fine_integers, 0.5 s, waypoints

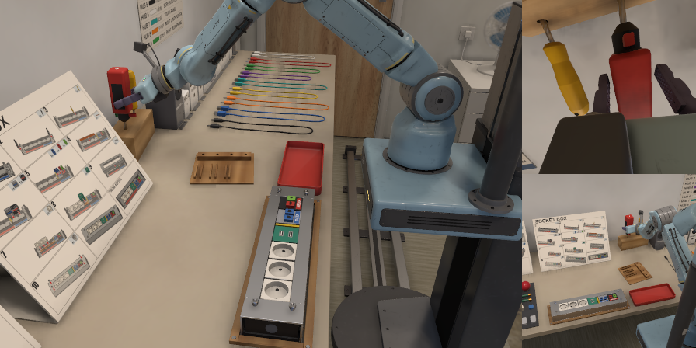R 792 -1 1001, 91 8 -40, -9 100 1, 58. Base. Camera 332 1052 1405, 10 -86 -50, -99 -12 1
79234,-125,100130,-813,19857,616,5802,0,0,0

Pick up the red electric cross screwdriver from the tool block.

80289,530,99722,-813,19770,617,5802,4,-16,0
